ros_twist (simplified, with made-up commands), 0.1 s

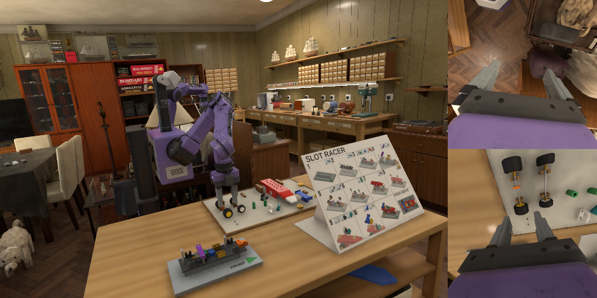R 146 -562 82, 0 0 -100, 100 -3 0, 48. L 417 404 288, 0 0 -100, 0 100 0, 94. Base. Camera -164 -1340 492, 36 90 -24, 91 -39 -9

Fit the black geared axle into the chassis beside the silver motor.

right_twist: {linear: {x: 0.001, y: 0.013, z: -0.096}, angular: {x: 0.00, y: 0.00, z: 0.00}}
right_gripper: {position: 0.048}
left_twist: {linear: {x: 0.000, y: 0.000, z: 0.000}, angular: {x: 0.00, y: 0.00, z: 0.00}}
left_gripper: {position: 0.094}
cmd_vel: {linear: {x: 0.000, y: 0.000}, angular: {z: 0.00}}
